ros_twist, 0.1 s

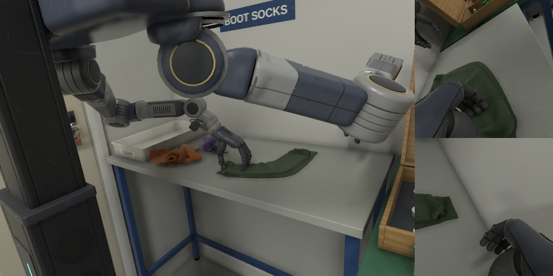R 640 -319 97, 0 1 -100, 82 57 1, 50, tips 15 14 125, 21 80 125, 4 79 125, -13 80 121, -28 82 109. L 430 -10 17, 0 -1 -100, -39 92 -1, 48, tips 15 -15 125, 21 -78 125, 4 -78 125, -12 -79 121, -28 -81 109. Base. Camera -247 -522 384, 71 64 -29, 64 -76 -11

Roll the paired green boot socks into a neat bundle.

right_twist: {linear: {x: 0.000, y: 0.000, z: 0.000}, angular: {x: 0.00, y: 0.00, z: 0.00}}
right_gripper: {position: 0.050}
right_thumb: {thumb_x: 0.000, thumb_y: 0.000, thumb_z: 0.000}
right_index: {index_x: 0.000, index_y: 0.000, index_z: 0.000}
right_middle: {middle_x: 0.000, middle_y: 0.000, middle_z: 0.000}
right_ring: {ring_x: 0.000, ring_y: 0.000, ring_z: 0.000}
right_little: {little_x: 0.000, little_y: 0.000, little_z: 0.000}
left_twist: {linear: {x: 0.005, y: -0.013, z: -0.001}, angular: {x: 0.00, y: 0.00, z: 0.00}}
left_gripper: {position: 0.040}
left_thumb: {thumb_x: 0.000, thumb_y: -0.010, thumb_z: 0.000}
left_index: {index_x: 0.000, index_y: 0.014, index_z: 0.000}
left_middle: {middle_x: -0.001, middle_y: 0.017, middle_z: -0.002}
left_ring: {ring_x: 0.000, ring_y: 0.014, ring_z: 0.000}
left_little: {little_x: 0.000, little_y: 0.011, little_z: 0.000}
cmd_vel: {linear: {x: 0.000, y: 0.000}, angular: {z: 0.00}}
